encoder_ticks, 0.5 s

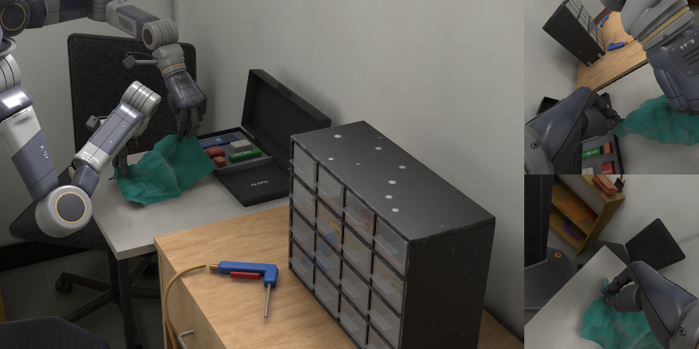R joints 42 38 -74 108 73 -94 -56, 324 -36 58, 1 1 -100, -36 93 0, 0, tips 14 36 126, 23 47 125, 7 49 126, -10 41 58, -22 40 52. L joints 33 81 -92 94 83 -52 -4, 479 3 117, 0 0 -100, -42 91 0, 0, tips 12 -45 124, 23 -46 124, 6 -59 124, -10 -42 60, -22 -40 55. Torso joints 552. Base. Camera 314 -1838 996, 17 86 -48, 98 -19 0
2523,2479,1201,3273,2876,982,1411,0,14,36,126,23,47,125,7,49,126,-10,41,58,-22,40,52,2418,2974,1003,3123,2997,1457,2007,0,12,-45,124,23,-46,124,6,-59,124,-10,-42,60,-22,-40,55,552,0,0,2048

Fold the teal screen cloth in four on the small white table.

2555,2552,1280,3375,2982,909,1532,0,16,52,121,22,44,124,6,43,123,-10,43,55,-22,41,51,2355,2997,1049,3043,3103,1414,1868,0,15,-48,122,23,-45,124,6,-58,124,-10,-42,60,-21,-40,55,552,0,0,2048
